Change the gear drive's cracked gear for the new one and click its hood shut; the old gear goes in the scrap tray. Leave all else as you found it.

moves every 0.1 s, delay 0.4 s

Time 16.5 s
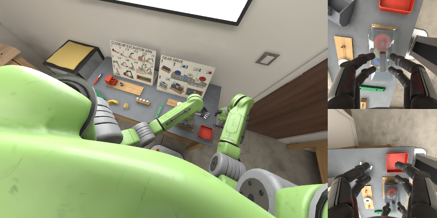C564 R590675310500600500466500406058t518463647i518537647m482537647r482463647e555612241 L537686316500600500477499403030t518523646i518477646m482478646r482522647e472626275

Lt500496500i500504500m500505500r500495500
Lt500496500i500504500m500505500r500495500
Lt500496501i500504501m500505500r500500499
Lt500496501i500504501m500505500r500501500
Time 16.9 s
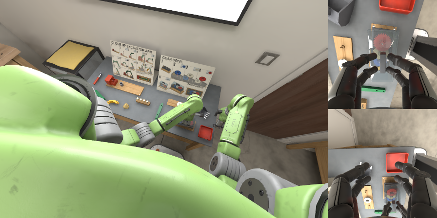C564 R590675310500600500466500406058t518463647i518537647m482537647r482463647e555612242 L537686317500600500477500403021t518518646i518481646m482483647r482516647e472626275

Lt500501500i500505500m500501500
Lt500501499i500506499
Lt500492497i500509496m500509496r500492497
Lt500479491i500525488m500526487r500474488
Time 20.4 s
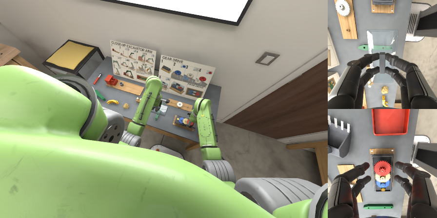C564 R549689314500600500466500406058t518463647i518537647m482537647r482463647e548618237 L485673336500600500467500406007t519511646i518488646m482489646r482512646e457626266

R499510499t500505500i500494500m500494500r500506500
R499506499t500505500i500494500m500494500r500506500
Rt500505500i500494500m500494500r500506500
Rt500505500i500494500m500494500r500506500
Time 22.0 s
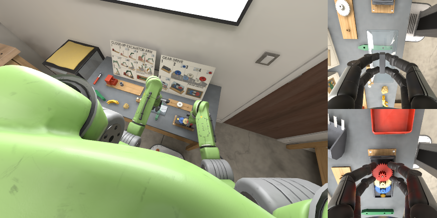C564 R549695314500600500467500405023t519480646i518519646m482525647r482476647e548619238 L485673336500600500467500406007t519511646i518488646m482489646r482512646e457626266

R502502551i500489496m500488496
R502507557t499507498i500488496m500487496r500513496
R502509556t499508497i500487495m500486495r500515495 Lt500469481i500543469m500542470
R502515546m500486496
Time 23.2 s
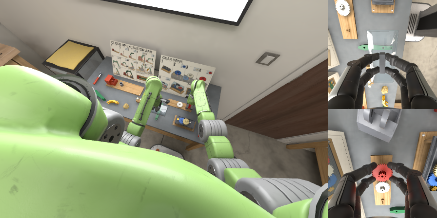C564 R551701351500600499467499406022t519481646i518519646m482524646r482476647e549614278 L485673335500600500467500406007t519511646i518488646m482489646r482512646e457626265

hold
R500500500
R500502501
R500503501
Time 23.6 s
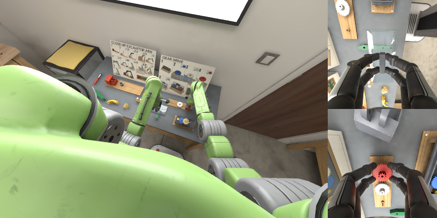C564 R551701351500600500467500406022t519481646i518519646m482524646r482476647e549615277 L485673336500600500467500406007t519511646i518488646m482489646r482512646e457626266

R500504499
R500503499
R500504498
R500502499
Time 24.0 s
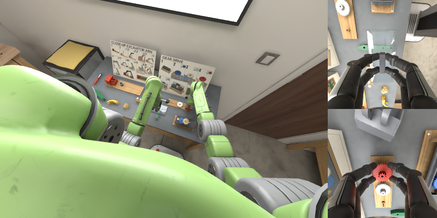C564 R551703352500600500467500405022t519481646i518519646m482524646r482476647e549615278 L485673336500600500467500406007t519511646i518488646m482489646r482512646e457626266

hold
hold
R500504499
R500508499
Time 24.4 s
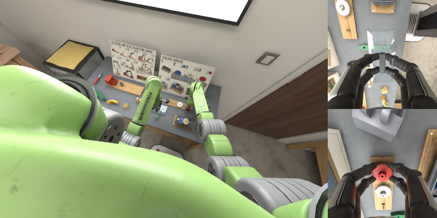C564 R551704352500600500467500406022t519481646i518519646m482524646r482476647e549615279 L485673336500600500467500406007t519511646i518488646m482489646r482512646e457626266

R500506499
hold
hold
Rt500506498i500490497m500490497r500511497
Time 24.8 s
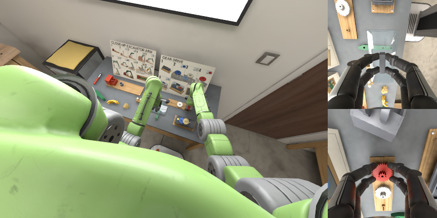C564 R550706352500600500467500406022t519481646i518519646m482524647r482476646e549615280 L485673336500600500467500406007t519511646i518488646m482489646r482512646e457626266

Rt500502499i500497499m500496499r500504499
R500499499t500499500i500501500m500501500r500499500
Rt500499500i500501500m500501500r500499500
R500498499t500498500i500501500m500501500r500499500
Rt500498500i500502500m500502500r500498500
R500498499t500493500i500507500m500505500r500494500
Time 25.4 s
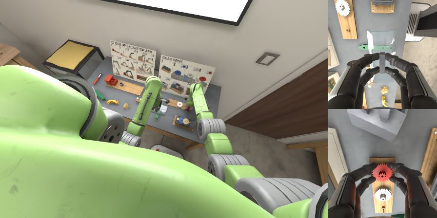C564 R550707352500600500467500406024t519480646i518520646m482525647r482475647e549615280 L485673336500600500467500406007t519511646i518488646m482489646r482512646e457626266

R500496499t500493500i500508500m500505500
R500488499i500506500m500502500r500497500
R500480498m500499500r500501500
R499470492
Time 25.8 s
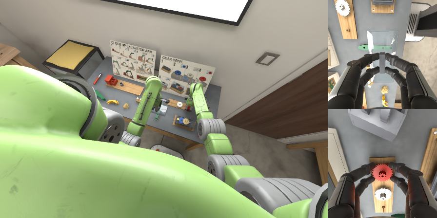C564 R550706352500600500467500406031t519477646i518524647m482528647r482472647e549615279 L485673336500600500467500406007t519511646i518488646m482489646r482512646e457626266

R498465484e499494479 Le500501501
R496469469
R494477455
R492484446
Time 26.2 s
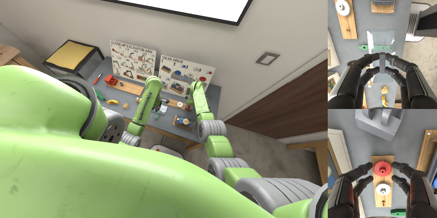C564 R550698351500600501467501406042t519471646i518529647m482530647r482470647e549615275 L485673336500600500467500406007t519511646i518488646m482489646r482512646e457626265

R492485445
R493490447
R493495453
R495505469
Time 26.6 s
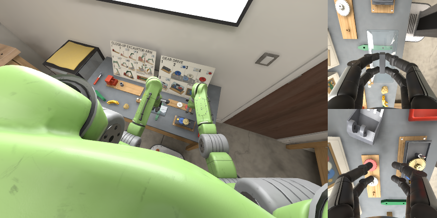C564 R548689335500600501467501406042t519471646i518529647m482529647r482471647e548617257 L485674336500600500467500406007t519511646i518488646m482489646r482512646e457628266

R498513485
R500512495
R500505499
hold
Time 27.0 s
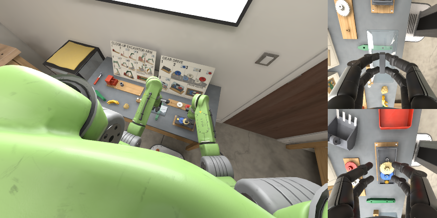C564 R545686317500600501467501406042t519471646i518529647m482529647r482471647e548618239 L485674336500600500467500406007t519511646i518488646m482489646r482512646e457628267

hold
hold
hold
R499505499
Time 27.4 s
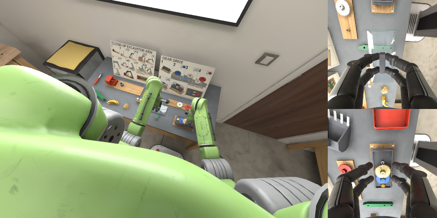C564 R545690315500600500467500406042t519471646i518529647m482529647r482471647e548619238 L485674336500600500467500406007t519511646i518488646m482489646r482512646e457628266

R499511499
R500514499
R500512499
R500507499
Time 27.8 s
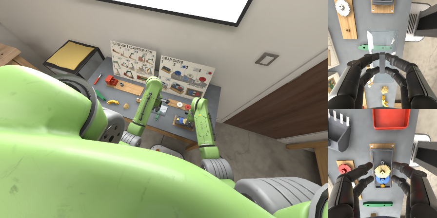C564 R545690316500600500467500406042t519471646i518529647m482529647r482471647e548619239 L485674336500600500467500406007t519511646i518488646m482489646r482512646e457628266

hold
hold
hold
Rt500507500i500495500m500495500r500505500
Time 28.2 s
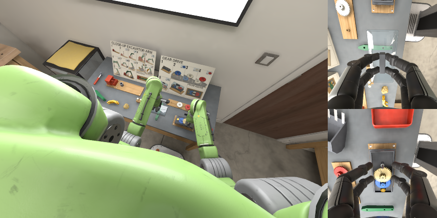C564 R545695315500600500467500406042t519471646i518529647m482529647r482471647e548621239 L485674336500600500467500406007t519511646i518488646m482489646r482512646e457628266

hold
Ri500495500m500495500r500505500
Ri500495500m500494500r500505500
Rm500494500r500505500
Rm500494500r500506500
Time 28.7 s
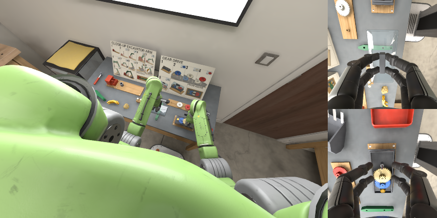C564 R545695315500600500467500406037t519475646i518527647m482527647r482473647e548621239 L485674336500600500467500406007t519511646i518488646m482489646r482512646e457628266

Rm500494499r500506499
Rm500494499r500506499
Rm500494499r500506499
Rm500494499r500506499
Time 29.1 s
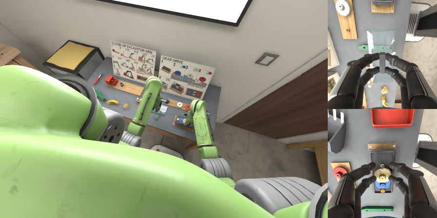C564 R545695315500600500467500406028t519478646i518522647m482520647r482479647e548621239 L485674336500600500467500406007t519511646i518488646m482489646r482512646e457628266

Rm500494499r500506499
Rm500493498r500506499
R500498499
R500492499r500506498
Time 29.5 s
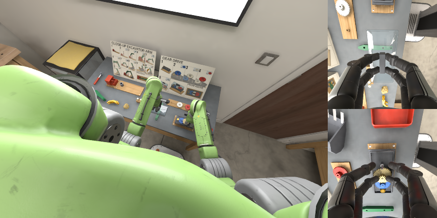C564 R545695315500600500467500406027t519478646i518521647m482514646r482485646e548621239 L485674336500600500467500406007t519511646i518488646m482489646r482512646e457628266

R500485499
R500476498
R503471497 Li501543468m501542471r501459471
R517477490
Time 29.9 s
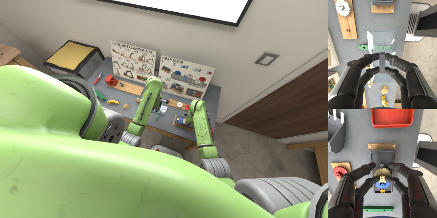C564 R545695315500600500467500406027t519478646i518521647m482513646r482486647e548621239 L485674336500600500467500406007t519511646i518488646m482489646r482512646e457628266

R532487482
R541495476
R544499474
R544506474
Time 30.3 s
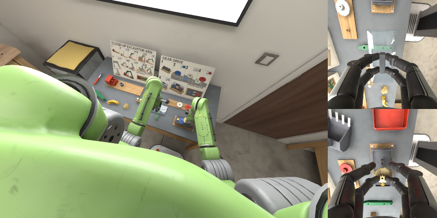C564 R546685314500600501467501405027t519478646i518521647m482513646r482486646e548618236 L485674336500600500467500406007t519511646i518488646m482489646r482512646e457628266

R541513477
R533522481
R525526486
R516525490
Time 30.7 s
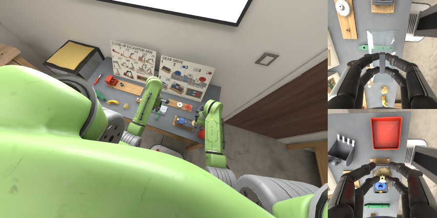C564 R563683305499600501467500406027t519478646i518521647m482513646r482486646e548617229 L485674336500600500467500406007t519511646i518488646m482489646r482512646e457628266

R509519493
R504510497
R501503498
hold
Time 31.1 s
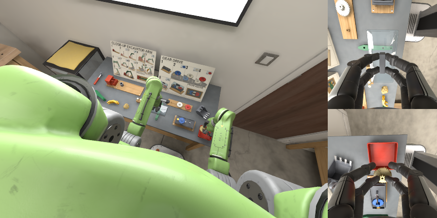C564 R576692298499600500467500406027t519478646i518521647m482513646r482486646e548619227 L485674336500600500467500406007t519511646i518488646m482489646r482512646e457628266

hold
R501505499
R502512499
R502517499
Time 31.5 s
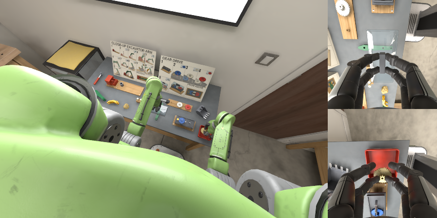C564 R578696297500600500467500406027t519478646i518521647m482513646r482486646e548620227 L485674336500600500467500406007t519511646i518488646m482489646r482512646e457628266

R502518499
R501516499
R500513499
R499508499
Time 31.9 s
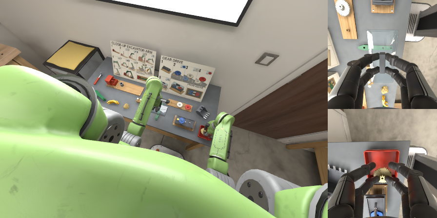C564 R579700297500600500467500405027t519478646i518521647m482513646r482486646e548622228 L485674336500600500467500406007t519511646i518488646m482489646r482512646e457628266

hold
hold
hold
Rm500503499r500497499
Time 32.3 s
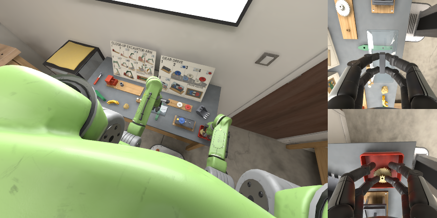C564 R579706297500600500467500406027t519478646i518521647m482513646r482486646e548624229 L485674336500600500467500406007t519511646i518488646m482489646r482512646e457628266

hold
Rm500503499r500497499
Rm500504500r500495500
Rm500506501r500495501
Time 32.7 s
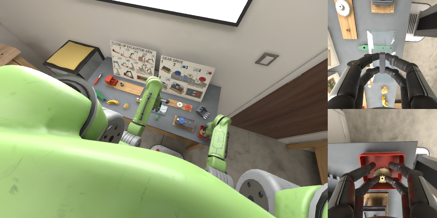C564 R579707297500600500467500406027t519478646i518521647m482513646r482486646e549624229 L485674336500600500467500406007t519511646i518488646m482489646r482512646e457628266

hold
hold
hold
hold
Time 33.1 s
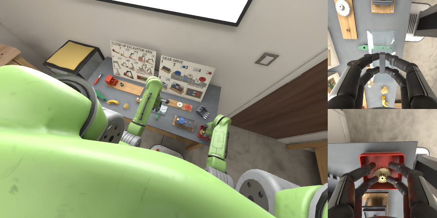C564 R579707297500600500467500406027t519478646i518521647m482518645r482481646e548624229 L485674336500600500467500406007t519511646i518488646m482489646r482512646e457628266

R500491499t500494500i500506500m500507500r500493500 Lt499470482i501543467m501542471r501459470
R500482499t500488500i500512500m500513500r500487500
R500470499t500486500i500515500m500515500r500485500
R498462500
R494459506
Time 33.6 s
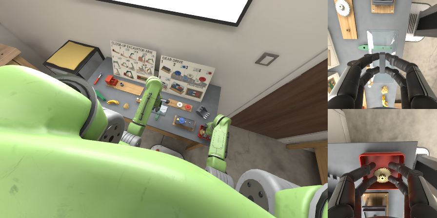C564 R579706297500600500467500406028t519478646i518521647m482521646r482479646e548623229 L485674336500600500467500406007t519511646i518488646m482489646r482512646e457628266

R488462515
R479475527
R472490538
R468499543
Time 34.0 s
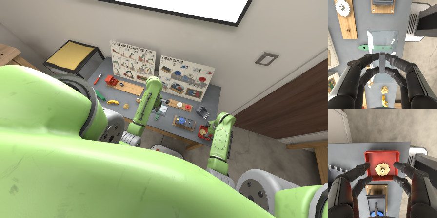C564 R579693297500600501467501406056t519464646i518536647m482536646r482464646e548619227 L485674336500600500467500406007t518511646i518488646m482489646r482512645e457628266

R467501543
R467501543
R467501543
R467501543
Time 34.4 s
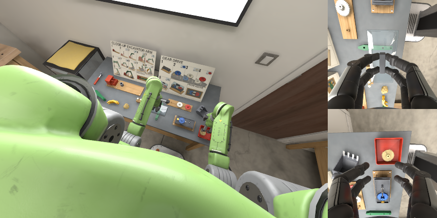C564 R569685310501600500467500406058t519463646i518537647m482537646r482463646e550618237 L485674336500600500467500406007t518511646i518488646m482489646r482512645e457628267

R467501542
R467501543
R467502543
R468504542e488481545 Le500501501
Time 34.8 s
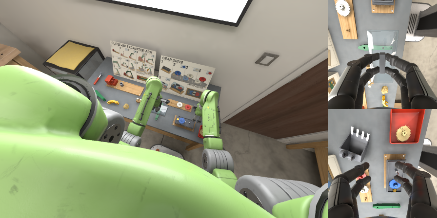C564 R555686328501600499467500406058t519463646i518537647m482537646r482463646e549618254 L485674336500600500467500406007t518511646i518488646m482489646r482512645e457628266

R470509539
R478519529
R487529517
R494529507
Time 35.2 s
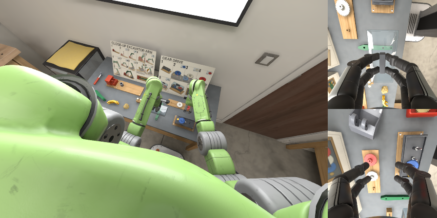C564 R542687346501600499467499406058t519463646i518537647m482537646r482463646e545613273 L485674336500600500467500406007t518511646i518488646m482489646r482512645e457628266

R499522501
R501512499
hold
hold
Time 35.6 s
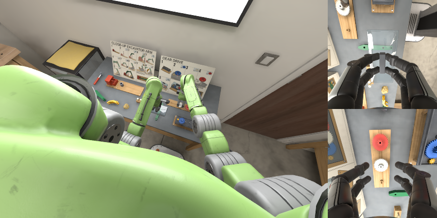C564 R533696357500600499467499406058t519463646i518537647m482537646r482463646e542610285 L485675335500600500467500406007t518511646i518488646m482489646r482512645e457628265

hold
R501504499t500502500i500497500m500498500r500503500
R501510499t500505500i500495500m500495500r500505500
R501513499i500495500
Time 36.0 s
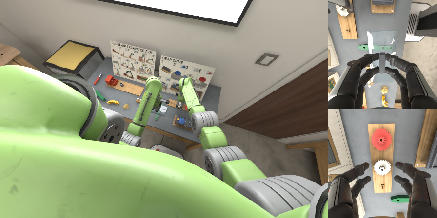C564 R533701358500600500467500406058t519463646i518537647m482537646r482463646e541611286 L485675336500600500467500406007t518511646i518488646m482489646r482512645e457628266

R501513499t500504500i500495500m500495500r500505500
R500510499t500504500i500495500m500496500r500505500
R500506498t500504500i500495500m500496500r500505500
Rt500504500i500495500m500496500r500505500
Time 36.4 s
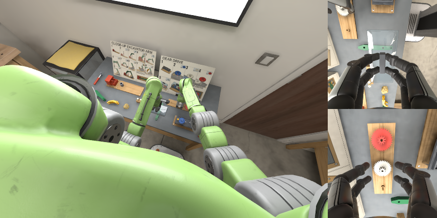C564 R533704358500600500467500406052t519466646i518534647m482534646r482466646e541611287 L485675336500600500467500406007t518511646i518488646m482489646r482512645e457628266

Rt500504500i500495500m500496500r500505500
Rt500504500i500495500m500496500r500505500
Rt500504500i500495500m500496500r500505500
Rt500504500i500495500m500496500r500499500
